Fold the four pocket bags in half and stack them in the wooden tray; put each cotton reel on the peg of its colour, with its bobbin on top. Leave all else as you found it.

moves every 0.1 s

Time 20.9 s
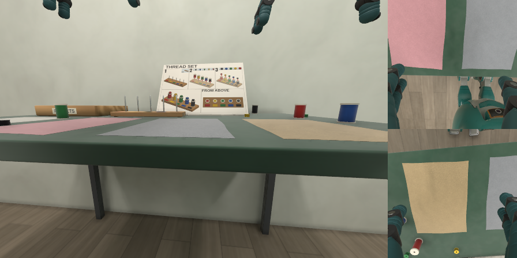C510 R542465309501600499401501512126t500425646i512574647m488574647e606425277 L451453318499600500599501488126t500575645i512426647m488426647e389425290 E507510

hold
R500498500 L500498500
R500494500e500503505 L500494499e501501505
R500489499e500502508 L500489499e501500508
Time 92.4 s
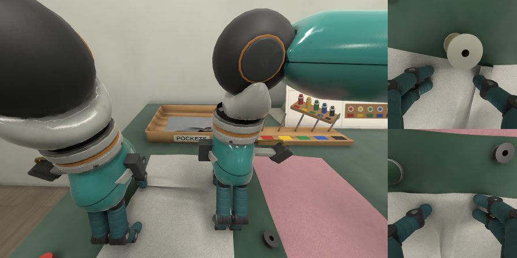C532 R516561290500600498501498400057t500462645i512537647m488536646e589501277 L475560286500599516499484599055t500538646i512467646m488464646e411466290 E503532

L500501491i500496501m500498501
L500501491i500495501m500499501
L500501491
L500501491i500494501
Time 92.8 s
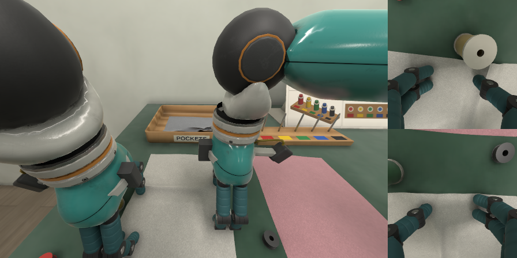C532 R516561290500600499501499400057t500462646i512537647m488536646e589501277 L475560283500599516499484599055t500538646i512466646m488465646e411467290 E503532

Rt500500499 L500502491
L500502492i500494501e503501502
L500502493i500493501m500498501
Lm500497501
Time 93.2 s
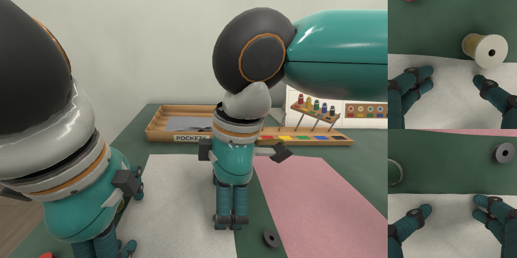C532 R516560286500600498500498400057t500462645i512537646m488536646e589500273 L475558276500599516500484599055t500538646i512466646m488465647e412466287 E503532

L499502497i500492501
L499502498m500496500
Li500492500m500496500
Lm500495500
R500500500 Li500492500
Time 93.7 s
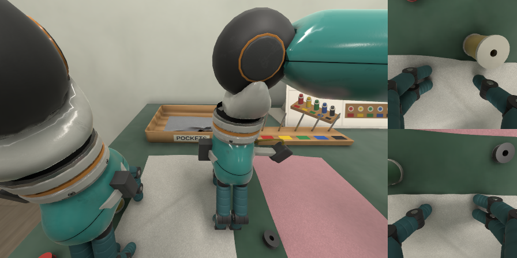C532 R516560286500600498500498400057t500462645i512537646m488536646e589500273 L475558276500599516500484599057t500538646i512463646m488464647e412466287 E503532

R500499500t500500501 L499500499
R500497500 L499498499t500499500i500497501m500499500
R499494500t500504500i500497500m500497500 L500495501500500500500t500496499i500504500m500504500
R499492500t500509498i500493499m500493499 L501494504499500500500t500497500i500504500m500503500
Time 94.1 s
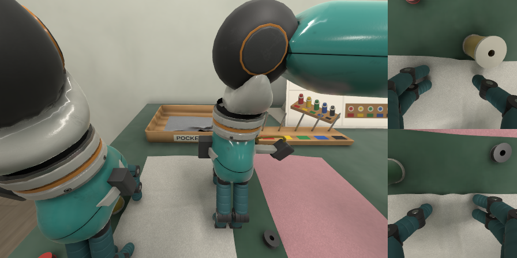C532 R516559290500600498501498400054t500464646i512535646m488535646e589500278 L475558280500599515499485599056t500536645i512462647m488464647e412466290 E503532

R498494499500501500500t500503500i500497500m500497500 L501496508496501500500t500497500i500505500m500504500
R498497498t500506500i500496500m500496500 L500499511494501500500t500496500i500505500m500505500
R497498498t500512498i500490499m500491499 L500500512494501500500i500505500
R497498498t500504500i500496500m500496500 L501500512495500500500t500495500i500505500m500505500
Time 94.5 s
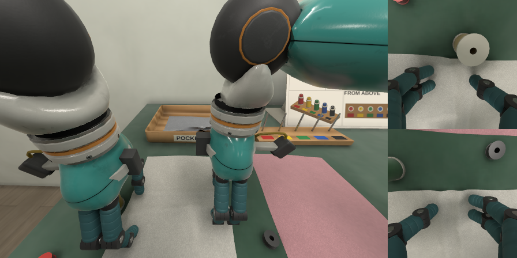C532 R515558289500600498500498400036t500474644i512528646m488528646e589499278 L475557284500600507500493600047t500532645i512467647m488469647e410464289 E503532

R497499498501501500500t500504500i500496500m500497500 L501500512495500500500t500496500i500505500m500504500
R497499498t500504500i500496500m500496500 L501500511494501500500t500496500i500505500m500504500e501494500
R498500499t500498501i500500501m500500501 L501500509495501500500t500499500i500501500m500502500
R499501499 L501501506t500493499i500505499m500506499
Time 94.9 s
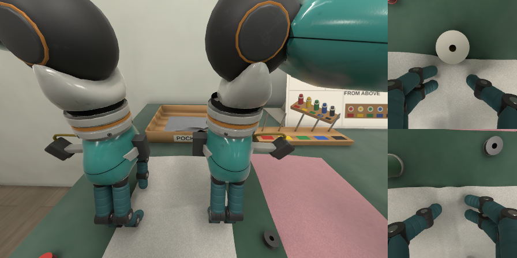C532 R514558289500600500499500400033t500475645i512525646m488525646e588500279 L475557288500600500501500600040t500528645i512471647m488472647e411462289 E503532

R499503499 L500503502499500500500t500499500i500502500m500501500
R499503500 L500504500t500495499i500504499m500504499
R500505500 L500505500t500502500i500500501m500499500
R501506500 L500506500
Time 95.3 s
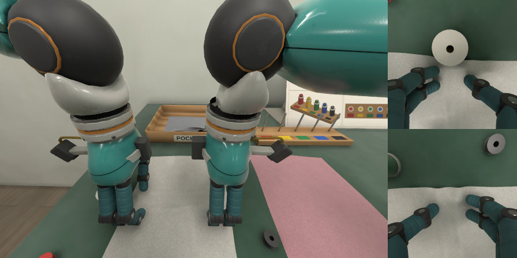C532 R514559289500600499499499400037t500472646i512526647m488526647e587500278 L475559288500600500501500600034t500525645i512474646m488475646e411463290 E503532

R500507500 L500506500t500503501
R500506500 L500505500
R500505500 L500504500
R500503500 L500503500
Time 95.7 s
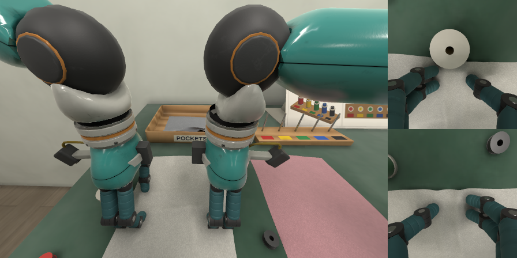C532 R514561289500600499499499400037t500472646i512527647m488526647e587501278 L475561288500600500501500600037t500528646i512473647m488474646e411464290 E503532

hold
Rt500501500i500499500m500499500 Lt500499500i500501500
R500502501t500506499i500496499m500496499 L500502501t500494499i500505499m500503500
R500502502t500512497i500491498m500491498 L500502502t500488497i500509498m500508499
R500502502t500520493i500485496m500485496 L500502502t500480493i500516495m500514496
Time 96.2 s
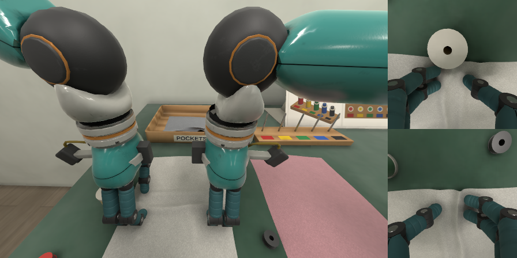C532 R514562289500600499499499400025t500479644i512522645m488521645e587501278 L475561289500600500501500600025t500520644i512478646m488478646e411465290 E503532

R500502502t500524490i500481494m500482494 L500502502t500477490i500520494m500519494
R500501503t500517493i500485495m500485495 L500501502t500483493
Rt500506499i500493499m500493499 L500500502t500495499i500507499m500507499
R500499501t500496504i500500502m500500502 Lt500503504i500500502m500499502
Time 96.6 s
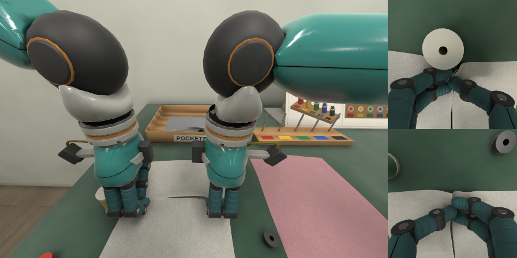C532 R514562290500600499499499400000t500497638i512507642m488507642e587501278 L475561290500600500501500600000t500504638i512492642m488492642e411465290 E503532

Rt500493505i500503503m500503503 Lt500506505i500498502m500497503
Rt500493505i500503503m500504503 Lt500506505i500497503m500496503
Rt500495503i500503502 Lt500505503i500497502
Rt500496503i500503502m500503502 Lt500504503
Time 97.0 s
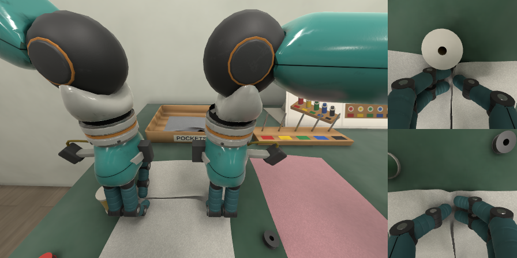C532 R514562290500600499499499400004t500489643i512510645m488510645e587501278 L475561290500600500501500600004t500510643i512490645m488489645e411465290 E503532

Li500498501m500498501
Rm500502501 Lt500503501
Lt500503501i500498501
Rt500498501
Ri500502501
R500500500m500502501 L500500500i500498501m500498501
R500498500 L500498500
R500496500 L500495500t500502501
